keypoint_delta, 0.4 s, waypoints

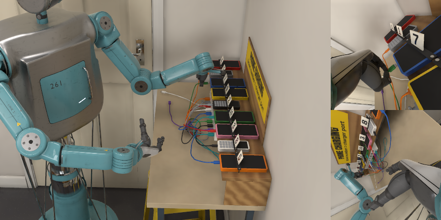R -45 871 1152, 7 -21 98, 58 80 13, 96, tips 15 -12 123, 21 106 124, 4 106 125. L 169 938 1604, -3 99 12, 6 12 -99, 0, tips 16 -39 107, 19 -53 109, 6 -45 63. Base. Camera 1072, 0 56 83, 100 0 0

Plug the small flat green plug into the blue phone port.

R500500500t500500500 L499499501501500495502500495t502491495i502509494m500500500 B500500500
